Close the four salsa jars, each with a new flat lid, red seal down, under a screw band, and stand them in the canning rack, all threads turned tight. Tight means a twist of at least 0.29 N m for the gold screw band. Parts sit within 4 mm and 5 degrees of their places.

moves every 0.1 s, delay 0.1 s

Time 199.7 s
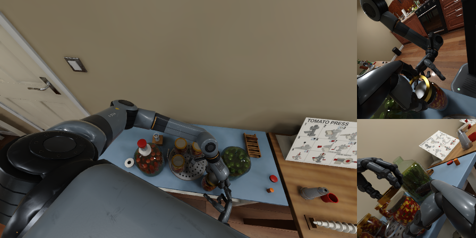C553 R546691275455520587589500546096t517489622i529603625m506605625r487540567e592613217 L542670284500600500433500574065t517493624i527412625m506411625r486457556e449592320 E525553

R491508518
R493507515
R496504508
hold
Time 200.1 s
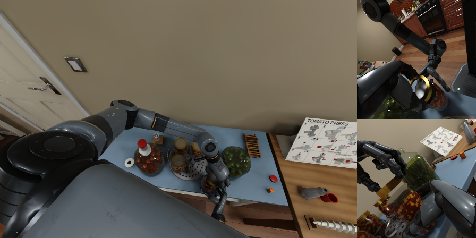C553 R543695282455521587589500546096t517489622i529603625m506605625r487540567e587616221 L542670284500600500433500574065t517493624i527412625m506411625r486457556e449592320 E525553

R500500500
hold
Rt500507501i500498500m500498500
Rt500512501i499493500m500492500
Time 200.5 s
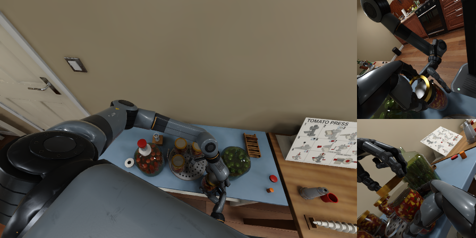C553 R543695283455521587589500546096t517489623i529603625m506605625r487540567e586616221 L542670284500600500433500574065t517493624i527412625m506411625r486457556e449592320 E525553

Rt500515501i499490500m500488500
Rt500512500i499492499m500488500
Rt500499500i499492499m500488500
Rt500498500i500495500m500488500
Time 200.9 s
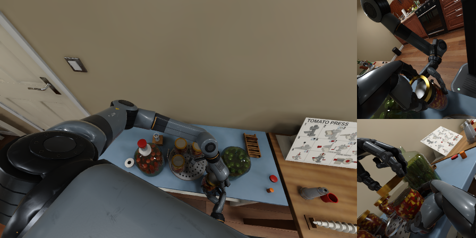C553 R542695283455521587589500546073t517501623i528592625m506592625r487540567e586616221 L542670284500600500433500574065t517493624i527412625m506411625r486457556e449592320 E525553

Rt500511500i500499500m500498499
Rt501529499i500494501m500495499r500500498
Rt502542495i499487500m500488498r500500497
Rt503542494i499483500m500483498r500500497
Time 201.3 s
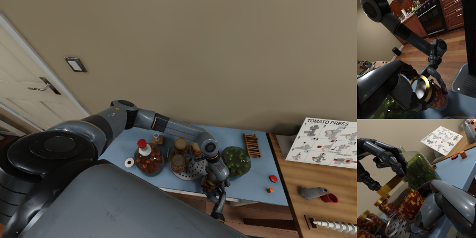C553 R542695283455521587589500546071t517503624i528591625m506591624r487540565e586616221 L542670284500600500433500574065t517493624i527412625m506411625r486457556e449592320 E525553

Ri499481499m500481497r500500497
Rr500500497
Rr500500497
Rr500500497
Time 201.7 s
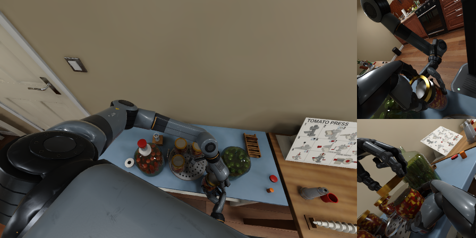C553 R542695283455521587589500546070t516504624i528590625m506591624r487540561e586616221 L542670284500600500433500574065t517493624i527412625m506411625r486457556e449592320 E525553

hold
Rr500501497 L500501500
L499506499
L497510499499500501500
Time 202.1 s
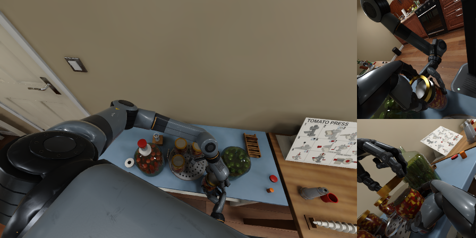C553 R543695283455521587589500546070t516504624i528590625m506591624r487541558e586616221 L542671284500600500433500574065t517493624i527412625m506411625r486457556e449592320 E525553

Rr500501499 L497511499
L498510499499500501500
L499508499
L500507500
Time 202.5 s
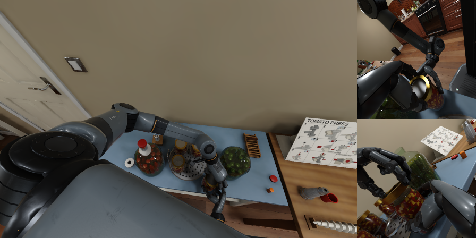C553 R543695283455521587589500546070t516504624i528590625m506591624r487542557e587616221 L541675284499600498433501574065t517493624i527412625m506411625r486457556e450594318 E525553

hold
hold
hold
L500501500500504500500
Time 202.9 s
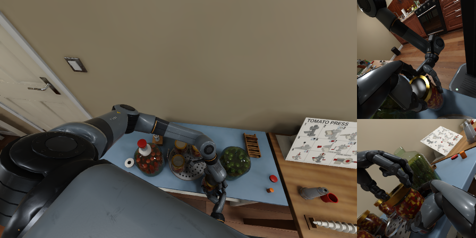C553 R542695283455521587589500546070t516504624i528590625m506591624r487542557e586616221 L541677284499600498433501574065t516493624i527412625m506411625r486457556e450595317 E525553

L500501500500510500500
L500502500500520500500
L500502500500530500500
L500501500500538500500
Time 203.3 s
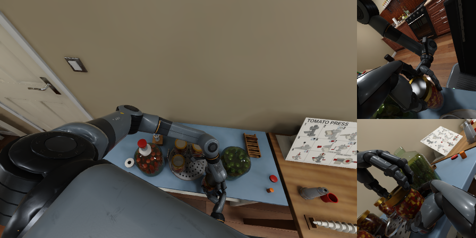C553 R543695283455521587589500546070t516504624i528590625m506591624r486542557e587616221 L541677284499600498451501587065t516493624i527412625m506411625r486457556e453596317 E525553

L500501500500542500500
L500501500500545500500
L500501500500547500500
L500501500500548500500t505462493
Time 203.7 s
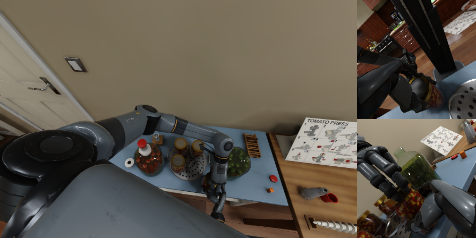C553 R542695283455521587589500546070t516504624i528590625m506591624r487542557e586616221 L541677284499600498514502599065t516493624i527412625m506411625r486457556e470594316 E525553

L500501500500549500500
L500501500500550500500
L500501500500550500500
L500501500500550500500
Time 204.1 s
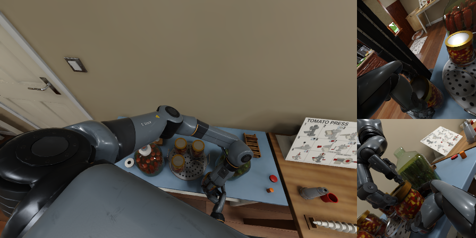C553 R542695283455521587589500546070t516504624i528590625m506591624r487542557e586616221 L542677283499600498578502562065t517493624i527412625m506411625r486457556e489590310 E525553

L500500500500549500500
L500500500500549500500
L500500500500550500500
L500500500500549500500
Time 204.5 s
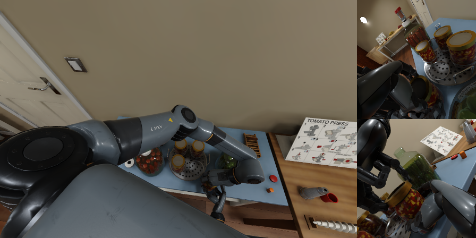C553 R542695283455521587589500546070t516504624i528590625m506591624r487542557e586616221 L542678283499600498598500481065t517493624i527412625m506411625r486457556e502582304 E525553

L500500500500548500500
L500500500500548500500
L500500501500549500500
L500500501499549500500
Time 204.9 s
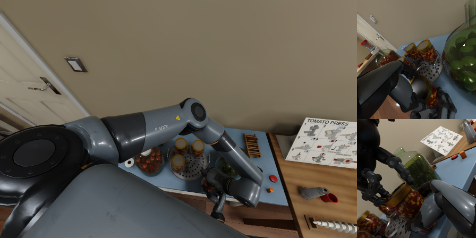C553 R543695283455521587589500546070t517504624i528590625m506591624r487542557e586616221 L542678283499600498566499425065t517493624i527412625m506411625r486457556e506575304 E525553

L500500500499549500500
L500500500500549500500
L500500501500548500500
L499500501499548500500
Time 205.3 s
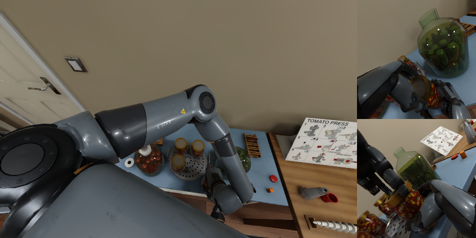C553 R543695283455521587589500546070t517504624i528590625m506591624r486542557e586616221 L541678283499600498496498400065t518493624i527412625m506412625r486457556e510564305 E525553

L499500501499549499500
L500500501499549499500
L500500500500543500500
L500501500500534500500t501462493i499519499
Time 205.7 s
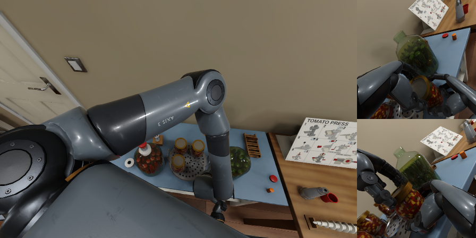C553 R543695283455521587589500546070t517504624i528591625m506591624r487542557e586616221 L541678283499600498429498430065t519493624i527412625m506412624r486457556e512552304 E525553

L500501500499520500500
L500500500499507500500
hold
hold
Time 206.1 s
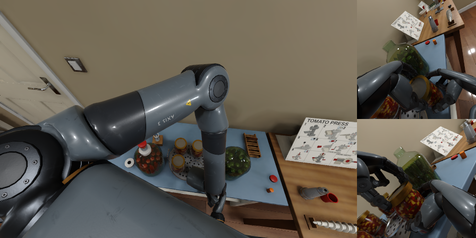C553 R543695283455521587589500546070t517504624i528590625m506591624r487542557e586616221 L541678283499600499413498450065t518493624i527412625m506412624r486457556e512548304 E525553

Lt500475497i499513500m500513499e497500505
Lt500494500i500503500m500503500
L499500499t500501500i500499500m500499500e494504507
L499500499500498500500t500501500i500498500m500499500e492505510
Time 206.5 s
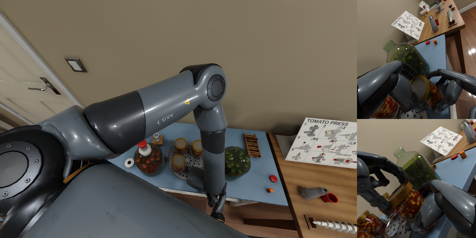C553 R543695283455521587589500546070t517504624i528590625m506591624r487542557e586616221 L541678283499600499414499450067t518495624i527411625m506411625r486457556e512549305 E525553

L499500499499490501500t501501500i500498500m500499500e486512515
L500500498499479501500t501502500i500498500m500498500e481522518
L500500499500466500500t500508500i501494500m500494500r500501502e473539520
L500500500501457500500t499511500i501488500m500488500r500501505e478543511
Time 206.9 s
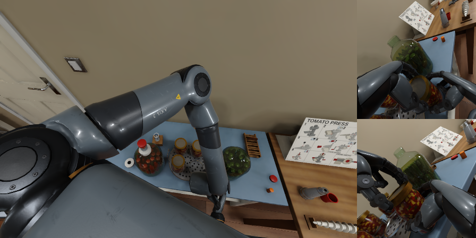C553 R543695283455521587589500546070t517504624i528590625m506591624r487542557e586616221 L541678282499600498428498431073t518497624i528407625m506407625r486457556e506554311 E525553

L500501501501454501500i501492500m500491500r500501505
Rt504540493m500481498r500501500 L501501499500452500500i500498500m500498500r500501505
L502500498500452500500i500503500r500501505
L501500500501452501500t500499500r500501504
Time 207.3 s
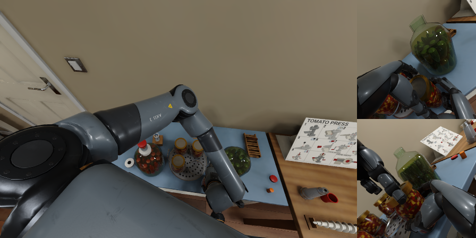C553 R542695283455521587589500546070t517504624i528591625m506591624r486543556e586616221 L541678283499600498499498400091t517507624i528400625m506399625r487459564e499574312 E525553

L500500500501452501500r500501503
L501500500501453500500e495527487
L501500500500453500500e489533487
L501500500500453500500e484536485
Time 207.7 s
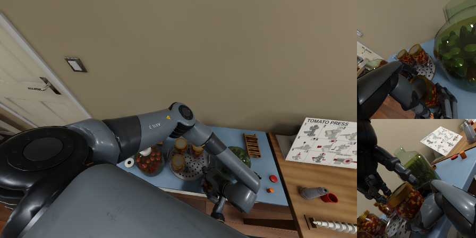C553 R542695283455521587589500546070t517504624i528591625m506591624r486543557e586616221 L542678283499600498567499426090t517506624i528401624m506400625r487460566e496587306 E525553

L500500501501453500500
L499501501501453501500
L500501501501454500500
L500501501501453500500e496502502
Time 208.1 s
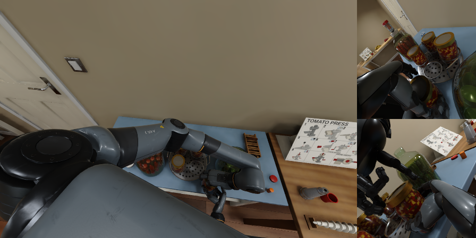C553 R543695283455521587589500546070t517504624i528591625m506591624r486543557e586616221 L542678283499600498599501490090t517506624i528401624m506400625r487460566e493596300 E525553

L500500501500453500500e494499508
L500500501500453500500
L499500501500453500500
L499500501501454500500
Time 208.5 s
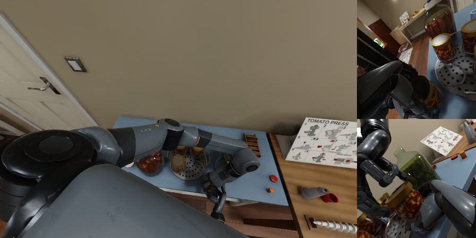C553 R542695283455521587589500546070t517504624i528591625m506591624r486543557e586616221 L541678283498600498586503551090t517506624i528401624m506400625r487460566e490597302 E525553

L500500501501461500500
L500500500500470499500
L500500500500483499500
hold
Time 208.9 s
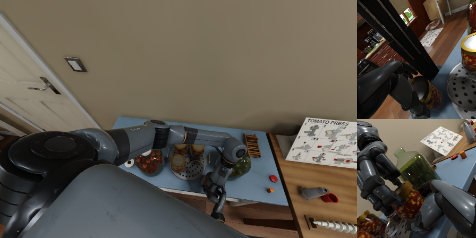C553 R543695283455521587589500546070t517504624i528591625m506591624r486543557e587616221 L541678283498600498548502588090t517506624i528401624m506400625r487460566e479602305 E525553

hold
hold
L500500500
Lt500494500i499506500m500505500
L501501501t500489500i499512500m500511500
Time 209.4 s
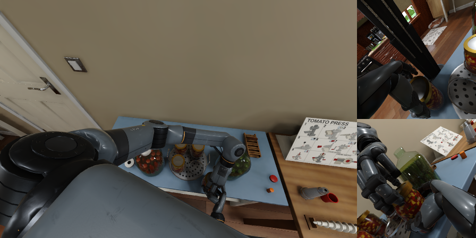C553 R543695283455521587589500546070t517504624i528591625m506591624r486543557e586616221 L541678283499600498546502589090t517506624i528401624m506400625r487460566e477602305 E525553

L502501501t500489500i499512500m500511500
Lt500490500i499512500m500512500
L501500500500505500500i500500501m500512500
L500500500500515500500t500488500i500507500m500505499r500500499
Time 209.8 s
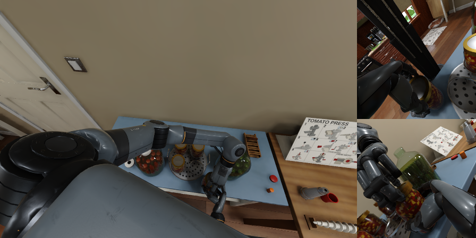C553 R543695283455521587589500546070t517504624i528591625m506591624r486543557e586616221 L542678284499600498546502589068t517496624i527411624m506411625r487460566e478602305 E525553

L501500500500528500500t501473498i499514500m500510498r500500497
L501500500500540499500t502461494i498520499m500516497
L501500499500547499500m500517497r500500497
L501500499500549500500t502462493i498521498m500518496r500500497
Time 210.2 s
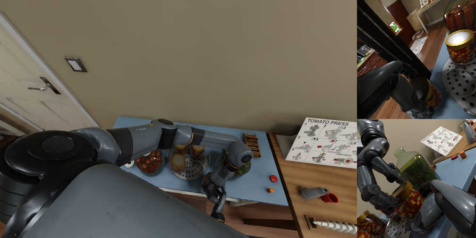C553 R543695283455521587589500546070t517504624i528591625m506591624r486543557e586616221 L542679283499600498577502563066t517494624i527412625m506412625r487460564e486598304 E525553

L501500499500551500500r500500497
L501500499500551500500r500500497
L501500499499550500500
L500499499499550500500m500519497r500499497
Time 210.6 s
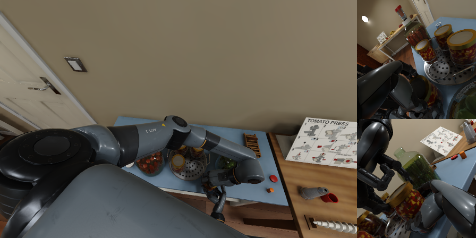C553 R543695283455521587589500546070t517504624i528591625m506591624r486543557e586616221 L542679283499600498600501493065t517493624i527412625m506412624r487460560e496592302 E525553

L500499498500550499500
L500500498500550499500
L500500499499550500500r500499499
L500499499499550500500
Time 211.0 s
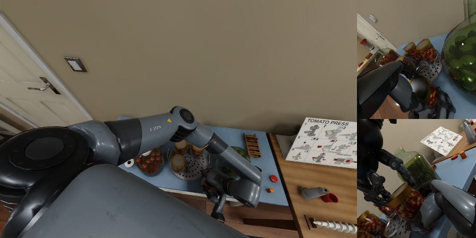C553 R543695283455521587589500546070t517504624i528591625m506591624r486543557e586616221 L542679283499600499566500425065t517493624i527412625m506412625r487459557e499584305 E525553

L499499499499545500500
L499499499499536500500
L499499499500525500500
hold
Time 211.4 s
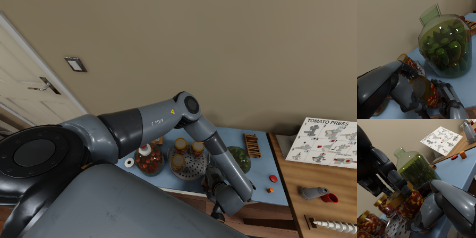C553 R543695283455521587589500546070t517504624i528591625m506591624r486543557e586616221 L542679283499600498505498400065t516493624i527412625m506412625r487458557e502573309 E525553

L499499500499502500500
hold
hold
L500499499500501500500
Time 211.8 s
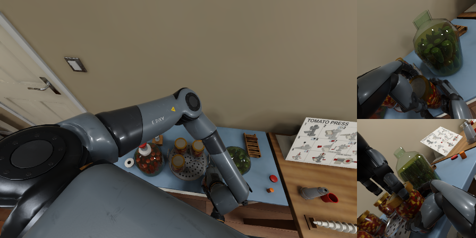C553 R542695283455521587589500546070t517504624i528591625m506591624r486543557e586616221 L541679283499600499495498400065t517493624i527412625m506412625r487458557e502572310 E525553

L500500499500504500500
L499500500499508500500
L499499500499511500500
L499500500499513500500t504463493r500499499
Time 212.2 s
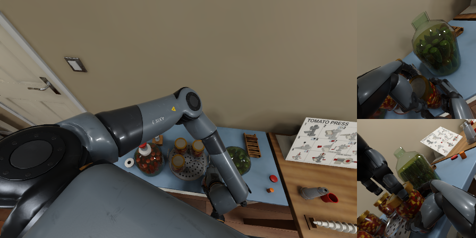C553 R543695283455521587589500546070t517504624i528591625m506591624r486543557e586616221 L541679283499600499486498401065t517493624i527412625m506412625r487458557e502570311 E525553

L499500500499513500500
L499500500500513500500
L499500500500514500500
L500500500499514500500
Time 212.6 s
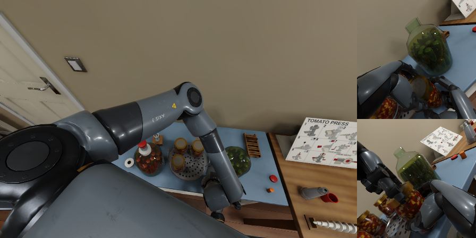C553 R543695283456521587589500546070t517504624i528591625m506591624r486543557e586616221 L541679283499600499469499405065t518493624i527412625m506412625r486457556e503567311 E525553

L500501500499513500500
L500501499499513500500
L500500499499514501500
L500501499499514501500t499463493
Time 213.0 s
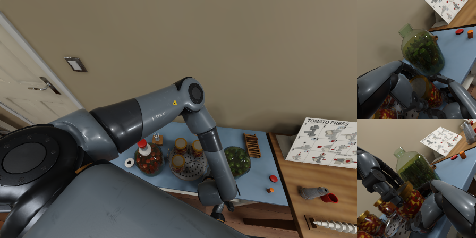C553 R543695283456521587589500545070t517504624i528591625m506591624r486543557e586616221 L541679283499600499449498414065t521493624i527411625m506412625r486457556e503562312 E525553

L500501499499515500500
R500500500500500500500 L500500500500499500500
Lt494463493m500517497
hold
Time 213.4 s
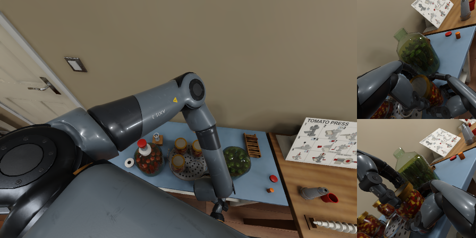C553 R543695283458521588590499543070t517504624i528591625m506591624r486543557e586616221 L541679283499600499443498418065t522493624i527411625m506413625r486457556e503561312 E525553

hold
hold
hold
L500500500500505500500
L500500500500508500500t496463493i499521499
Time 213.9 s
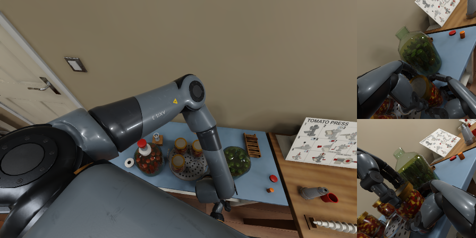C553 R543695283458521588590499544070t517504624i528591625m506591624r486543557e586616221 L541679283499600499445498417065t520493624i527411625m506412625r486457556e503562312 E525553

L499501500499510500500
L500501500499511500500
R500500500500500500500 L501500499500497500500
Rt502539493 L501500499t493463492i499522498
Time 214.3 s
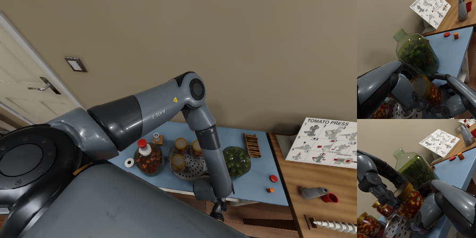C553 R543695283459521589591499542070t518504624i528591624m506591624r486543557e586617221 L541679283499600499436499423065t521493624i527411625m506412625r486457556e504560313 E525553

hold
hold
Lt498463493i499521499
Rt501522499i499489501m500490500
Rt500502500i500499500m500499500
